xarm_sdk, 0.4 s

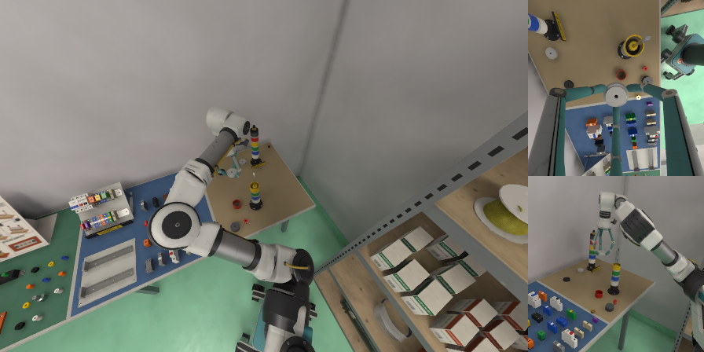R 419 -531 289, 1 0 -100, -3 100 0, 44, tips 0 -28 198, 24 15 199, -25 15 199. Base. Head -74 53. Camera 131 -78 948, 17 -58 -80, -96 -28 0
arm.set_servo_cartesian([419.2, -530.6, 289.4, -179.8, 0.5, -178.4])
arm.set_gripper_position(216)
arm.move_thumb(0.0, -28.2, 198.4)
arm.move_index(24.3, 15.0, 199.1)
arm.move_middle(-25.1, 14.7, 199.0)
base.move(0.0, 0.0, 0.0)
head.move(-73.8, 52.9)

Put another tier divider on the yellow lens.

arm.set_servo_cartesian([343.8, -528.1, 326.8, -180.0, 0.1, -178.4])
arm.set_gripper_position(145)
arm.move_thumb(0.0, -19.3, 196.2)
arm.move_index(11.4, 7.1, 195.3)
arm.move_middle(-12.6, 7.5, 195.5)
base.move(0.1, -0.1, 0.0)
